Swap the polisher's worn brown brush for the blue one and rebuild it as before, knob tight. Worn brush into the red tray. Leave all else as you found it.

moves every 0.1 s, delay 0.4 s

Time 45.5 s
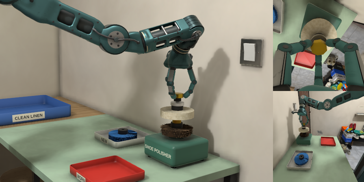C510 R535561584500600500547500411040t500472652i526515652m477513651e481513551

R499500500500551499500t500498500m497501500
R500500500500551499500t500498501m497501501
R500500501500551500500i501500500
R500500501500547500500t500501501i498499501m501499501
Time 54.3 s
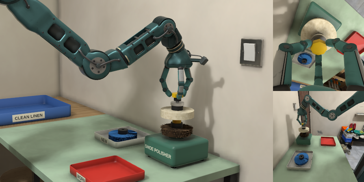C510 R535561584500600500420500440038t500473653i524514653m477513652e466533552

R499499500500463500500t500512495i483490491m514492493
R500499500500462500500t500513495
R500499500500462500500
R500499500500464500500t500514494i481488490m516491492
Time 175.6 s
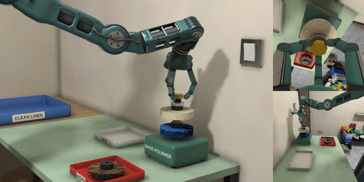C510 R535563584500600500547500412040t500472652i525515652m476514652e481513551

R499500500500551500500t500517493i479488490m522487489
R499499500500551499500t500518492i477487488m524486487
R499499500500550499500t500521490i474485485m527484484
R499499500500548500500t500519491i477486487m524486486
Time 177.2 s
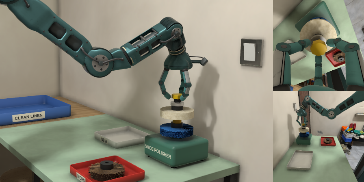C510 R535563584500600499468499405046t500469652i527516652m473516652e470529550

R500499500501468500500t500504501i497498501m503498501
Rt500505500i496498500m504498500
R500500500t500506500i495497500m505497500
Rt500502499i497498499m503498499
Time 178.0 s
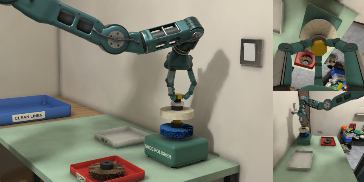C510 R535563584500600500547500412038t500474652i524514652m476514652e481513551

R500500499499533500500
R500500499499546499500i482490492m517490492
R500500499500550499500t500514494i481489491m518490491
R500500499500551500500t500515493i479488489m521488489
R500500499500551500500t500517492i477487487m523487488
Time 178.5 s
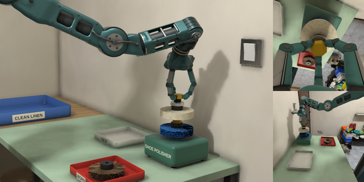C510 R535563584500600500527500404035t500475651i523513652m477513652e478518550

R499500499500550500500t500518492i476486487m524487487
R499500499500548500500t500515493i479488489m521488489
R499499499500533500500t500507498i491495497m509495497
Rt500499500i501500500m499500500
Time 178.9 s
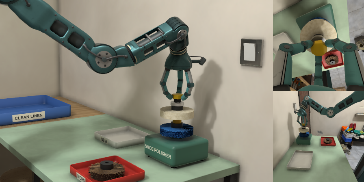C510 R536563584500600500457500410035t500475651i523513652m478513651e470530550

R499500499499503500500t500499500
R499500499499500500500t500499500i501501500m499501500
R499500500500484500500t500499500i502501500m498501500
R500500500500465500500t500497500i503502500m497502500
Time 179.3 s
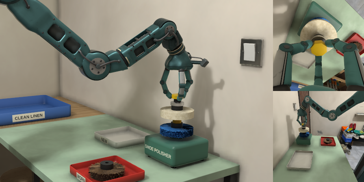C510 R536563584500600500420500440037t500474652i524514652m477513652e466534552

R500500500500453500500t500497499
R500500499500449500500
R501500500500449501500t500498500i502501500m498501500
R501499500500449501500t500498501m498501500
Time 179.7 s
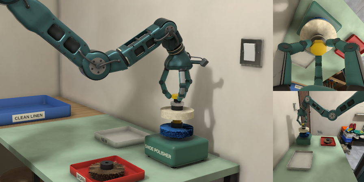C510 R535563584500600500436500423043t500471652i526515652m475515652e467533551

R501499501501450500500t500498501
R500500500501453500500t500500501i499499501m501500501
R500500500501469500500t500504500i496498500m503498500
R500499500500487500500m504498500
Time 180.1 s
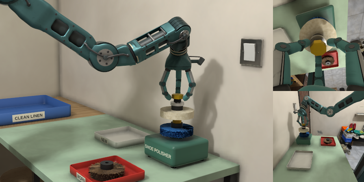C510 R535563584500600499504499400048t500468652i528516652m472516652e475523549

Rt500505500i495497500m504497500
R500500500500501500500t500504500i496498500m504498500
R500500500500515500500t500505499i493496498m506496498
R500500500500533500500t500512495i483490492m516490492
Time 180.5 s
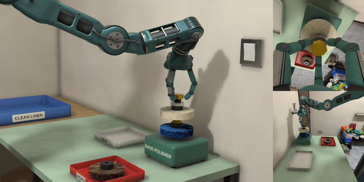C510 R535563584500600500548500412044t500470652i526515652m474515652e481513551

R500501500500546500500t500514494i481489490m519489490
R500500500500550500500t500512495i483490492m516491492
R499500500500551500500t500512495i483490492m517490492
R499500500500551500500t500514494i481489490m519489490
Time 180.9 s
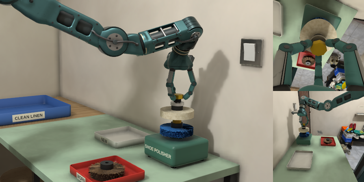C510 R536563584500600500527500404037t500474652i523513652m477513652e478518550

R499500500500550500500t500516492i478487488m521488488
R499500500500549500500t500515494i480489490m519489490
R499499500500534499500t500506498i492495497m508495497
Rt500499500i501500500m500500501
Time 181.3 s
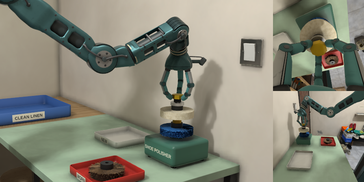C510 R536563584500600500457500410036t500474652i523513652m477513652e470530550

Rt500499500i501501500m499501500
Rt500498500i501501500m498501500
R499500500499484501500t500498500i501501500
R499500500499465501500t500496500i504502500m496502500
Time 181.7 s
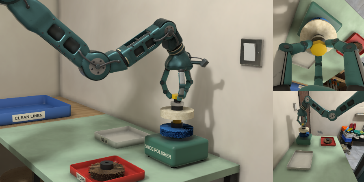C510 R536563584501600500420501440037t500473652i524514652m477513652e465534552

R500500500500453500500t500495500i504502500
R501500499501450500500m497502500
R501500499501449500500
R501500500500449500500m499501500
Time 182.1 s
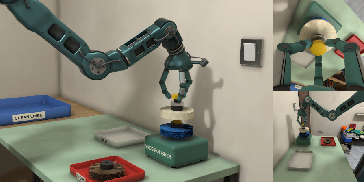C510 R535563584500600499436499423043t500470652i526515652m475515652e467532551

R501500501500450500500
R501499500501453500500t500501500i499499500m501500500
R500499500501469500500t500504500i496498500m504498500
R500499500500487500500
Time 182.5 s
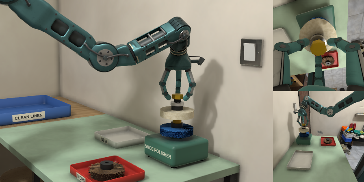C510 R535563584500600499504499400050t500466652i529517652m472516652e475524549

Rt500504500i496498500m504498500
Rt500504500i496498500m504498500
hold
Rt500500501i498499499m501499500
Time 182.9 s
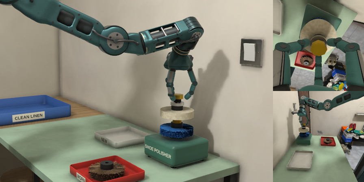C510 R535563584500600500548500412044t500469652i526515652m474515652e480513551

R500500500500502500500t500509497i487492494m512493495
R500500500500516500500t500518492i476486487m524486487
R500500500500533500500t500522489i471483483m528484483
R500500500500545500500t500520491i473485485m526485485
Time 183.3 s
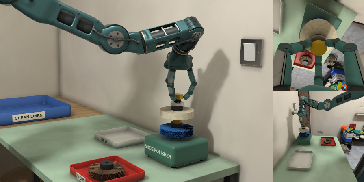C510 R535563584500600500548500412039t500472652i524514653m476514652e481513551

R500500500500549500500t500518491i474485485
R499500500500551500500t500518492i475486486m525486486
R499500500500551500500m524486486
R499500500500550500500
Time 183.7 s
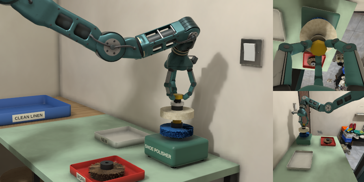C510 R535563584500600499510499400035t500474651i522513652m478513651e476522549

R499500500500549500500t500515493i479488489m521488489
R499500500500534499500t500506497i491495496m509495496
Rt500499500i500500501m500500501
Rt500499500i501500500m499501500
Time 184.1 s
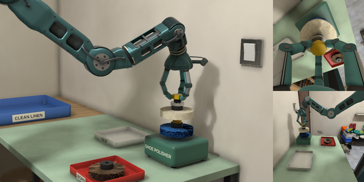C510 R536563584500600500441499419035t500474651i522513652m478513651e468532550

R500500500t500499500i501501500m499501500
R500500500500484501500t500499499i501501499m498501499
R500500500500465501500t500497500i503502500m497502500
R500500499500453500500t500496500i503502500
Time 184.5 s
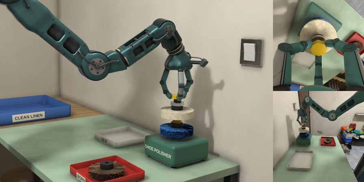C510 R535563584501600500420500440039t500472652i524514652m476514652e465534552

R500500499500449500500t500498500i502501500m498501500
R501500500501449500500t500498500i502501500m498501500
R501499500501449500500t500499500m498501500
R500499500501451500500t500498501
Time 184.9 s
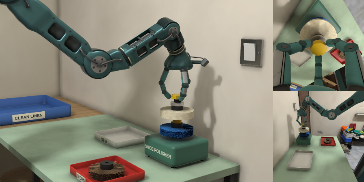C510 R535563584500600499450499413045t500469651i527515652m474515652e469531550

R500499500500453500500t500499501i499500500m500500501
R500500500500468500500t500503501i497498501m503498501
hold
R500501500500498500500t500505500i496498500m505497500
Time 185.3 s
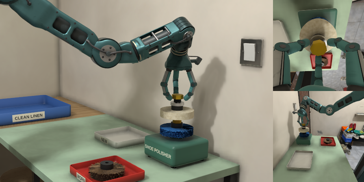C510 R535563584500600500521500402049t500467652i528516652m472516652e477520549

R501500500500501500500t500505500i496497500m504498500
R501500500500515500500t500505498i493496497m507496497
R500500500500533500500t500512495i483490492m516491492
R499500500500546500500t500515493i480489490m520488489
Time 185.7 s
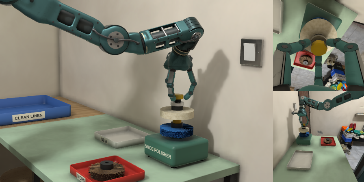C510 R535563584500600500548500412042t500470652i526515653m475514653e480513551

R499499500500550500500t500515494i480488490m521488489
R499499500500551500500t500518492i477487487m524486487
R499499500500551500500t500520491i474485485m526485485
R499499500500551500500
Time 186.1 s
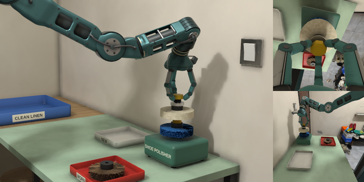C510 R536563584500600500510500401036t500474651i523513652m477513652e476522549

R499499500500549499500t500517493i478487489m522487488
R499499501500533499500t500507497i491495496m510494496
R500499501500514500500t500499500i501500500m499500500
R500499500t500499500
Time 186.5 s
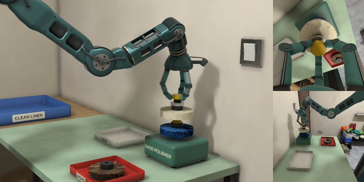C510 R535563584499600500441500419035t500474651i522513651m478513652e468532550

R500499500500499500500t500498500i501501500m499501500
R500500500500484500500t500498500i501501500m499501500
R499500500500465500500t500496500i503502500m497502500
R500500500500453500500t500497500
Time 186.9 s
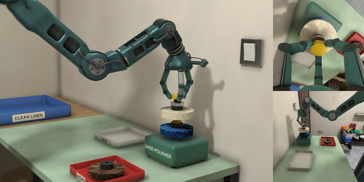C510 R535563584500600500420500440039t500472652i524514652m476514652e465534552

R500500499500449500500t500499500
R501500499500449500500t500499500i502501500m498501500
R501500500500450500500m498501500
R500500501500451500500t500498500
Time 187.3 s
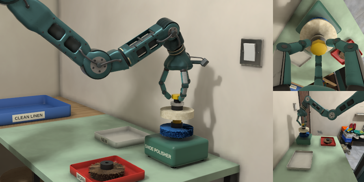C510 R535563584500600500451500413045t500469652i527515652m474515652e469531550

R500500500500453500500t500500501i499499500m501499500
R500499500501468501500t500503501i496498500m504498500
R500499500501487501500
R500500499500498500500t500505500i496498500m504498500
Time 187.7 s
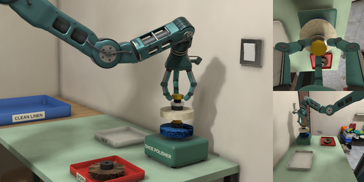C510 R535563584500600499521499402049t500467652i528516652m471516652e477520550

Rt500503500i499499500m501499500
R500500500t500506498i493496498m507496498
Rt500514494i482490492m517490492
R500500500500501500500t500516493i479488490m520489490
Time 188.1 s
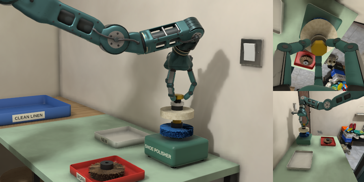C510 R535563584500600500547500412041t500471653i525514652m475514652e481513550

R500500500500515500500t500514494i481489490m518490491
R500500500500533500500t500513495i482490491
R500500500500546500500m517490492
R500500500500550500500
R500500500500550500500t500514494i481489490m518490490
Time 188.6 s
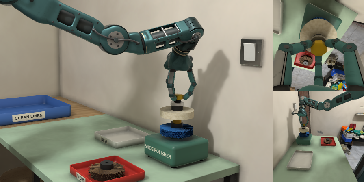C510 R535563584500600500540500409036t500474651i523513652m478513651e480515550

R500500500500550500500t500516493i478488489m521488489
R499500500500550500500t500518492i476486487m523487487
R499499500500549500500t500517492i478487488m521488488
R499499500500533500500t500507497i490494496m509495496
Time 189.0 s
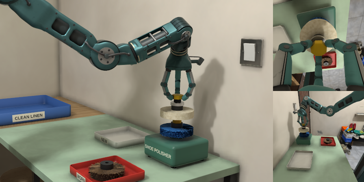C510 R535563584500600500474500404035t500474651i523513652m478513651e471528549

R499499500500514500500t500499500i501500500m499500500
Rt500499500m499501500
Rt500498500i501501500m499501500
R500500500499484500500t500498500i501501500m498501500
